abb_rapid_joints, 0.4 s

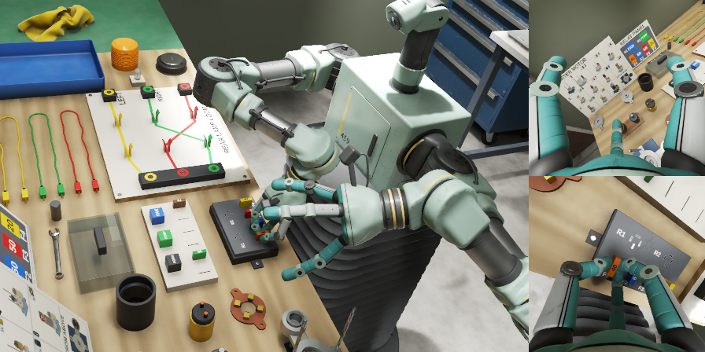R joints 96 -3 -93 119 -144 121 -4, 367 77 50, 35 -5 -94, -11 -99 1, 3, tips 0 -15 145, 5 4 146, -5 4 145. L joints 98 78 -58 119 -109 67 -84, 511 320 367, 84 -42 -35, -43 -90 6, 142, tips 0 82 147, 71 -41 147, -71 -41 147. Torso joints 285. Base. Camera 886 800 971, -43 -63 -65, -88 44 16
T_ROB_R: MoveAbsJ [96.0,-3.2,-92.6,118.8,-143.7,120.8,-3.9], vmax, fine, tool0;
T_ROB_R: g_MoveTo 2.9;
T_ROB_R: Set_thumb [0.0,-15.5,145.1];
T_ROB_R: Set_index [5.3,3.7,146.4];
T_ROB_R: Set_middle [-5.1,4.0,145.5];
T_ROB_L: MoveAbsJ [98.3,77.7,-58.4,118.6,-109.2,67.2,-83.6], vmax, fine, tool0;
T_ROB_L: g_MoveTo 142.1;
T_ROB_L: Set_thumb [0.0,82.0,146.6];
T_ROB_L: Set_index [71.1,-41.0,146.5];
T_ROB_L: Set_middle [-71.1,-41.1,146.5];
Set_torso [285.2];
Set_base [0.0,0.0,0.0];

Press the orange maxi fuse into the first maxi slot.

T_ROB_R: MoveAbsJ [96.5,-3.4,-92.6,118.8,-143.2,121.1,-4.1], vmax, fine, tool0;
T_ROB_R: g_MoveTo 16.7;
T_ROB_R: Set_thumb [0.0,-23.3,145.4];
T_ROB_R: Set_index [14.0,9.1,146.9];
T_ROB_R: Set_middle [-14.7,9.3,146.0];
T_ROB_L: MoveAbsJ [98.4,77.8,-58.3,118.8,-109.2,67.3,-83.5], vmax, fine, tool0;
Set_base [0.0,0.1,0.0];
